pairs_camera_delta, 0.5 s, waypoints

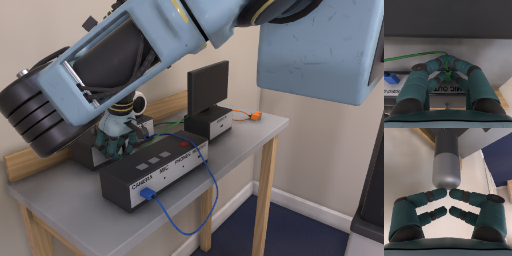R -277 -136 738, -70 70 15, 20 40 -90, 2, tips 20 -9 109, 19 9 109, -19 9 109, -19 -9 109. L -191 69 781, -18 83 52, -62 32 -72, 0, tips 18 4 131, 19 -6 132, -19 -11 131, -19 11 131. Base. Camera 417, 0 -92 -40

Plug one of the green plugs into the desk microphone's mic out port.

R: position x=-2 y=+5 z=+3 rotation rx=-0.3 ry=+0.1 rz=+0.0 grip=+5 thumb thumb_x=-1 thumb_y=-2 thumb_z=+1 index index_x=+0 index_y=+3 index_z=+2 middle middle_x=+0 middle_y=+0 middle_z=+0 ring ring_x=+0 ring_y=+0 ring_z=+0 | L: position x=+1 y=+1 z=-2 thumb thumb_x=+0 thumb_y=-20 thumb_z=-11 index index_x=+0 index_y=+30 index_z=-20 middle middle_x=+0 middle_y=+28 middle_z=-17 ring ring_x=+0 ring_y=-28 ring_z=-17 | base forward=+0 left=+0 turn_left=+0.0
